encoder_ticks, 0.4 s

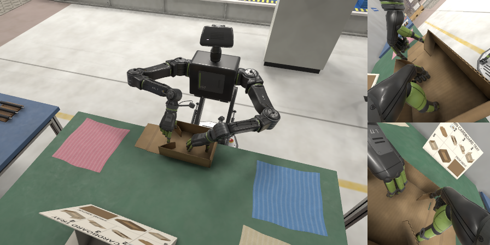R joints 102 38 -90 110 66 -83 74, 506 -110 60, 0 0 -100, 100 0 0, 70, tips 15 -13 121, 16 100 124, 6 44 74, -10 40 66, -22 39 59. L joints 86 29 -76 81 108 -72 -42, 511 45 17, 1 0 -100, 0 100 0, 67, tips 15 -5 124, 21 -86 125, 4 -87 125, -13 -89 122, -27 -90 109. Torso joints 237. Base. Camera 1233 220 1014, -64 -23 -73, -32 95 -2
3209,2477,1030,3304,2798,1099,2891,70,15,-13,121,16,100,124,6,44,74,-10,40,66,-22,39,59,3021,2383,1184,2964,3278,1226,1572,67,15,-5,124,21,-86,125,4,-87,125,-13,-89,122,-27,-90,109,237,0,0,2048

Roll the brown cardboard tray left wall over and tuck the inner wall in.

3208,2451,1032,3293,2797,1091,2903,66,18,-11,123,16,96,126,6,44,75,-10,40,65,-21,39,59,3010,2382,1175,2963,3271,1230,1568,66,15,-7,124,21,-87,126,4,-87,125,-13,-89,122,-27,-91,109,237,0,0,2048
